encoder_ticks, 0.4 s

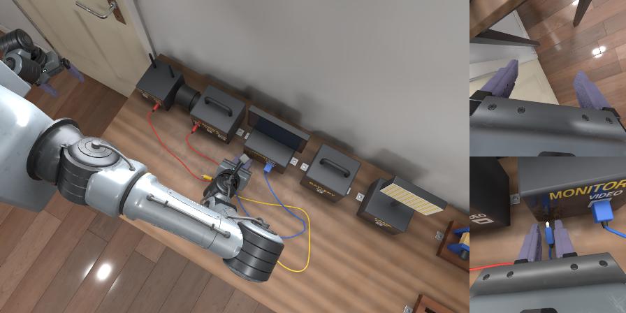R joints 44 85 -121 117 36 -26 -106, 323 -424 915, 71 2 -71, 2 -100 0, 25. L joints -28 -8 -1 134 40 -108 11, 253 206 957, 4 -32 -94, -79 57 -23, 94. Torso joints 647. Base. Camera 20 -575 2110, 24 15 -96, 50 -87 -1
2549,3015,670,3376,2460,1748,837,25,1727,1957,2037,3571,2502,817,2174,94,647,0,0,2048

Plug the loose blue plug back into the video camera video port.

2548,3014,670,3375,2462,1749,837,8,1727,1956,2038,3571,2502,816,2174,94,647,0,0,2048
